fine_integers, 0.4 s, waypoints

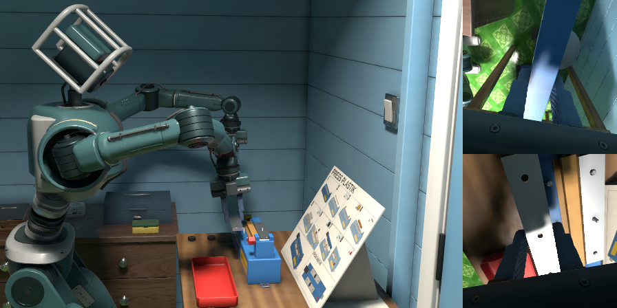R 471 -49 918, 14 -1 -99, 99 0 14, 31. L 519 406 972, 0 -1 -100, 100 -1 0, 25. Base. Camera 230 -1763 1477, 13 97 -21, 99 -13 2
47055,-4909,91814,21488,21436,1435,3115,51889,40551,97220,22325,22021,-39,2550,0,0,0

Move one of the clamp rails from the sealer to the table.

42203,-2469,86241,21643,21579,1118,2232,51866,40550,97313,22324,22020,-32,14,17,2,1
